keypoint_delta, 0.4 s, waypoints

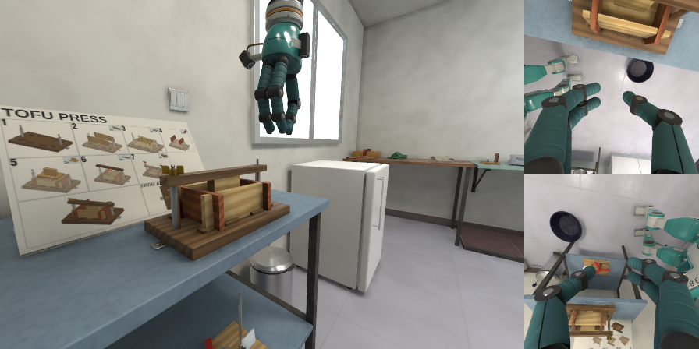R 304 11 94, -24 97 9, -46 -3 -89, 44, tips 0 -31 145, 12 30 146, -12 30 146. L 35 -33 358, 0 100 1, 51 0 86, 31, tips 0 24 146, 12 -23 147, -12 -23 146. Base. Head 27 9. Camera 189, 0 15 99, 100 0 0

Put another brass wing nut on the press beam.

R498499500503501504499501496t500500500i500499500m500500500 L498500500499499496503500503t500500500i500500500m500499501 B513494508
